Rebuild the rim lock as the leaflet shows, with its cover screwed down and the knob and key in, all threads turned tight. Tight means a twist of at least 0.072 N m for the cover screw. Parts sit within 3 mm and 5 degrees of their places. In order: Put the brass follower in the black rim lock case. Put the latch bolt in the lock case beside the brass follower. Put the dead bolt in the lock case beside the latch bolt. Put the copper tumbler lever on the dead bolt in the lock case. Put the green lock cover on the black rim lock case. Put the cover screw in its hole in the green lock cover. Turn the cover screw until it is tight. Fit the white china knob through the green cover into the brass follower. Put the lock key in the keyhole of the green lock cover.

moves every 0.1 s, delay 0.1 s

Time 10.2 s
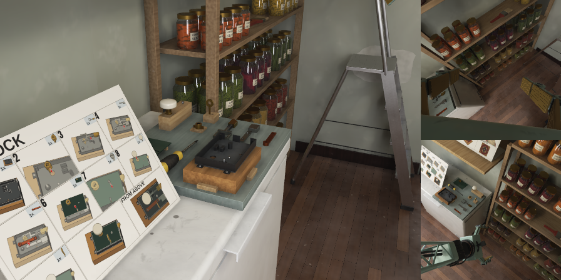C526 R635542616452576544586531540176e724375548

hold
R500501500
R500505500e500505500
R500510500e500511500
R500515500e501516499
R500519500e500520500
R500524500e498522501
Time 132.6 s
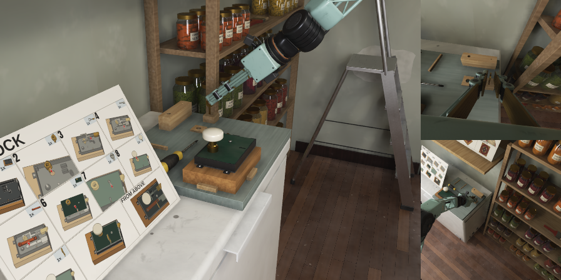C526 R507612560432566532542500591021e653477526

R492510503
R495508502
R497504501
hold
hold
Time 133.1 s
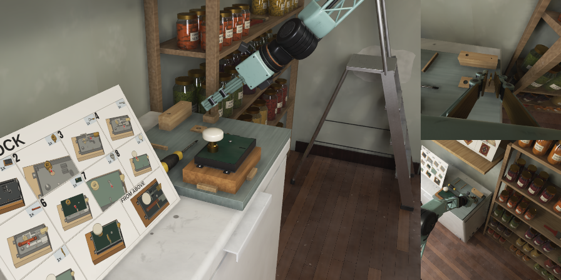C526 R504617561431565532542500591021e649482527

R500499500500500500479
hold
hold
hold
hold
hold
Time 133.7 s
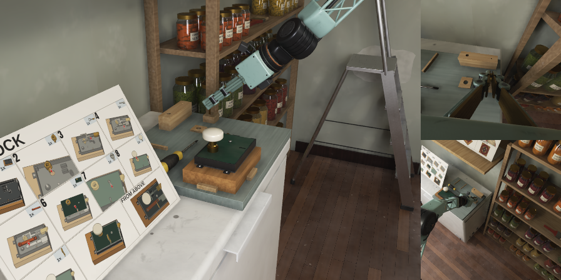C526 R504616561431565532542500591005e649482527

hold
hold
R500494500
R500487500
R501477500
R501472500
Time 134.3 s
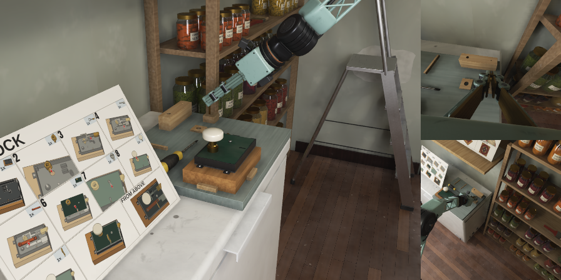C526 R504613561431565532542500591004e650481527

R501473497
R502478493
R504484481
R508485467500500500500
R511489454
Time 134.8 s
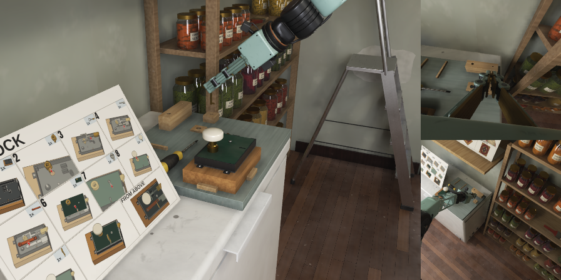C526 R505600556431565531541500591004e656474524

R513493449
R514494445
R514495445
R514498445
R514498445500499499500
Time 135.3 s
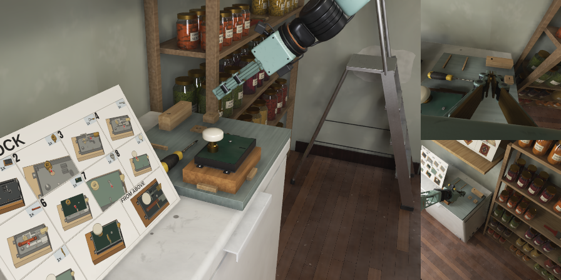C526 R512597528431565532542500591004e662468509

R514499444
R514501444
R514503445
R513504446
R512506453
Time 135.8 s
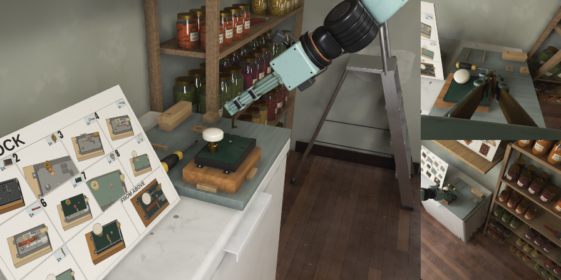C526 R519597498431565532541500591004e666466492

R510509462
R506510477
R502510489
R500507498
hold
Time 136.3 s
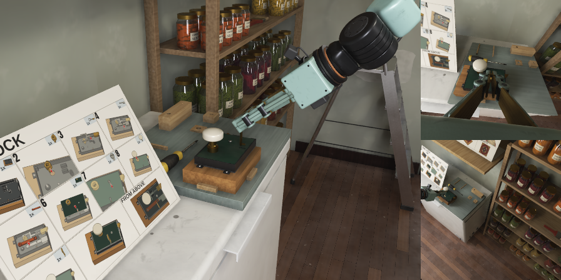C526 R523601484431565532541499591004e666468482

hold
R500500500
hold
R500500499500500501500
R499501499
R500503500
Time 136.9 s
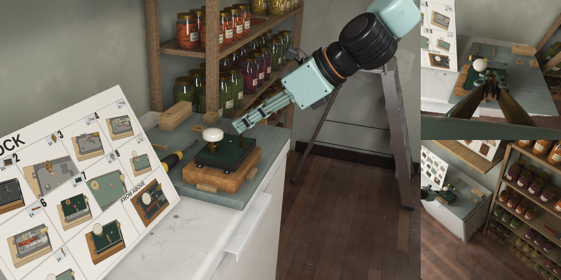C526 R523601484431565531541500591004e666468482

R500505500
R500504500
R500505500
R500505500
R500505500
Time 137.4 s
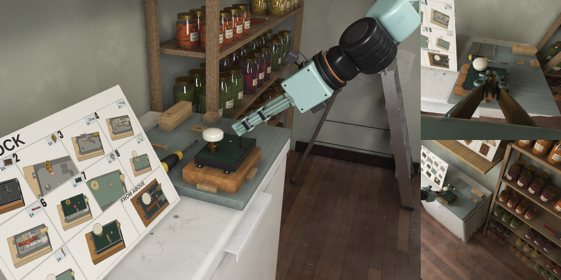C526 R523604484431565531541500591004e665469482

R500505500
R500505500
R500505500
R500505500
R500505500
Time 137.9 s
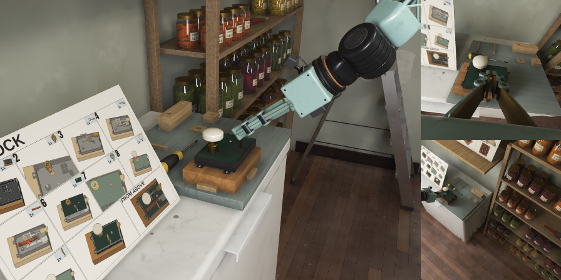C526 R523606484431565531541500591004e664470482

R500504500
R500503500
hold
hold
R500501500500499500512
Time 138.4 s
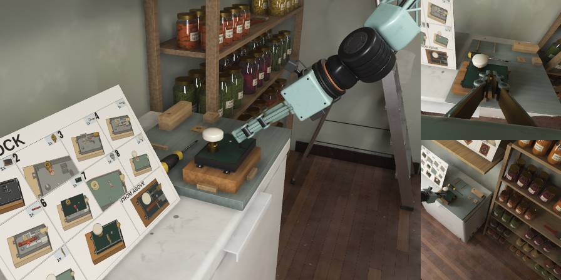C526 R523608484431565531541500591004e663471482

hold
R500501500500500500500
hold
R501497499
R504492498
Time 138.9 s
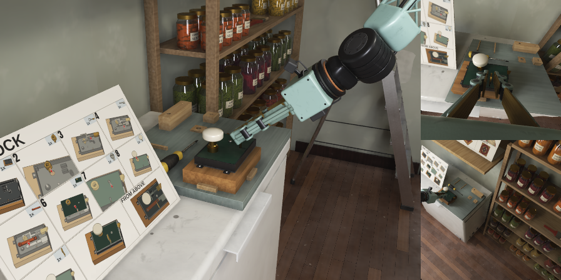C526 R523608484430565531540500591018e663471482

R509483496500500500507
R515474494
R519464492500500500525
R520455491
R519453492500501499523
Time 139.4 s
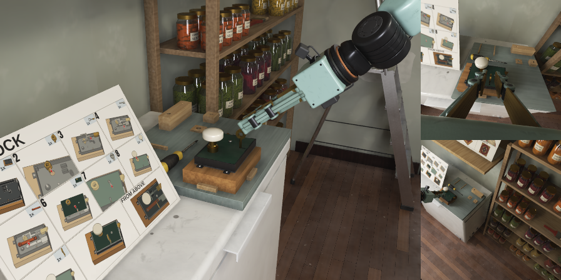C526 R529597481430564530540500592032e671463482

R518458493
R514467494500500499508
R509478496
R505489498
hold
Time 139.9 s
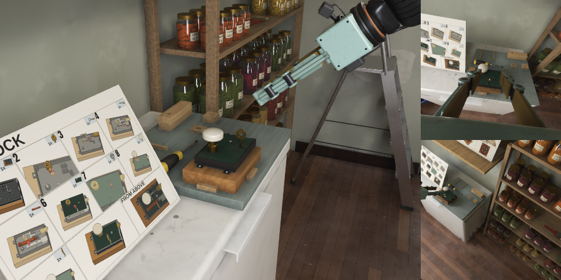C526 R537577477430565530540500592060e685452483

R500499501
hold
hold
hold
hold
